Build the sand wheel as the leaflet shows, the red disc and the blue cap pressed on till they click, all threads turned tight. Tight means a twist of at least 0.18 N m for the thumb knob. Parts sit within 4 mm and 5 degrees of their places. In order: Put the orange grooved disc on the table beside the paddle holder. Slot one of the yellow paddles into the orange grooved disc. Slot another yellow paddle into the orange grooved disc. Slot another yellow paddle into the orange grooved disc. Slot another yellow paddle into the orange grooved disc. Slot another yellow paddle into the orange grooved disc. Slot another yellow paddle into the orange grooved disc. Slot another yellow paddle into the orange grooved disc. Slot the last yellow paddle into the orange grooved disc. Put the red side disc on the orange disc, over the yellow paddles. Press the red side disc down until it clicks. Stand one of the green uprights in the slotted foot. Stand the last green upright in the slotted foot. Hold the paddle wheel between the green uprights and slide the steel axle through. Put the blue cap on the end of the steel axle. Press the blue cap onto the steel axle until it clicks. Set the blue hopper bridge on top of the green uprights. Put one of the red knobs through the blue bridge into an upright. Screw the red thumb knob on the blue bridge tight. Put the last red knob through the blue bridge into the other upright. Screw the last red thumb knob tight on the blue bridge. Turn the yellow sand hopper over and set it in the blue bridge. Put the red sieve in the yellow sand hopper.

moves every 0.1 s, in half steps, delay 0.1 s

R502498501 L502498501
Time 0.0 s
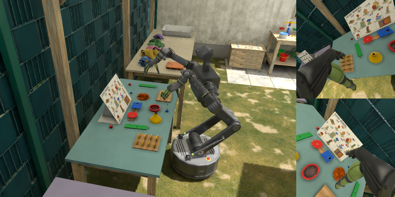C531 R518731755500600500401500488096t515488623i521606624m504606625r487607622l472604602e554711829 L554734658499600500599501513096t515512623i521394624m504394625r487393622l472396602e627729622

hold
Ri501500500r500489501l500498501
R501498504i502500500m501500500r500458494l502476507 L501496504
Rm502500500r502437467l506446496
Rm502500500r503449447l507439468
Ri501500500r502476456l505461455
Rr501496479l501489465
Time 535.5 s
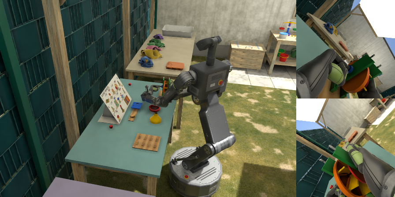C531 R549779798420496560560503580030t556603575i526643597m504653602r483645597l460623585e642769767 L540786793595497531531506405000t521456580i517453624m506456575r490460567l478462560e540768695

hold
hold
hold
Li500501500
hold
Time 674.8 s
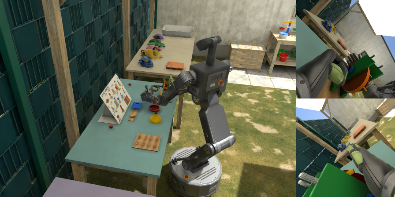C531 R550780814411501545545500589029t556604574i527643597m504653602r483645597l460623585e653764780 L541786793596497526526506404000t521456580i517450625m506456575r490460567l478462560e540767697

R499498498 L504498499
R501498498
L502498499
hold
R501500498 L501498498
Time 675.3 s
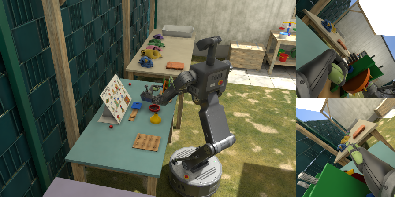C531 R551780814411500546546500589029t556604574i527643597m504653602r483645597l460623585e652765780 L541786793597497526526506404000t521456580i517450625m506456575r490460567l478462560e540767698

R505500497 L498498499
R511498493 L492498500
R517498493 L486496502i500498500
R525498491501504502500e511502503 L482496503i500501500
R525500477501508502500e507506494 L484498502i500499500
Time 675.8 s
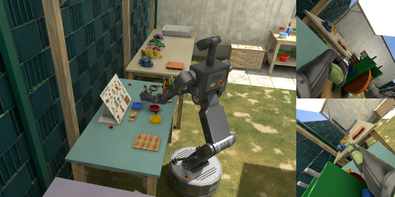C531 R553780813412500547547500588029t556604574i527643597m504653602r483645597l460623585e654765779 L538786793597497526526506404000t521456580i517452625m506456575r490460567l478462560e538765700

R525500460501512504500e496516478 L490496501i500499500
R521500440501520504500e482524457 L496496499i500501500
R520502426499524504500e471526446 Li500501500
R520502426496518507500e478524450
R523504438490508509500e499520465
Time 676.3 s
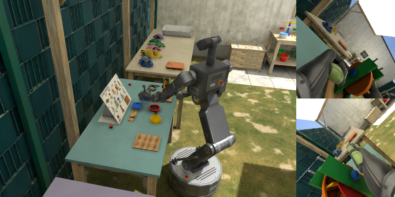C531 R559781799420498560560503580029t556604574i527643597m504653602r483645597l460623585e652770772 L536786794597497526526506404000t521456580i517452625m506456575r490460567l478462560e537763703

R529504455480492511500e532514489
R535504470471478514500e561506513
R538506481467468515500e582498530
R539506483467464515500e588490536
R537504484467464515500e584482535
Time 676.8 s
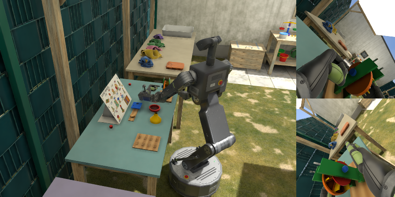C531 R567783789412501547546528584029t556604574i527643597m504653602r483645597l460623585e663773770 L536786794597497526526506404000t521456580i517452625m506456575r490460567l478462560e537763703

R531502483471468514500e575478534
R524502487478476510500
R516502491485484506500 L501498498
hold
hold
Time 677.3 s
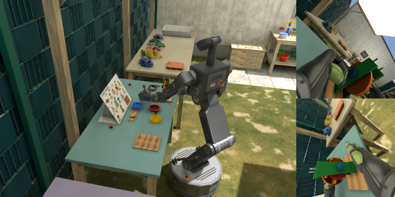C531 R573784785403500526523550583029t556604574i526643597m504653602r483645597l460623585e681768778 L536786794597497526526506404000t521456580i517452625m506456575r490460567l478462560e537763703

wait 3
R500498500
hold
R499498498
hold
hold
R497498503506504498500
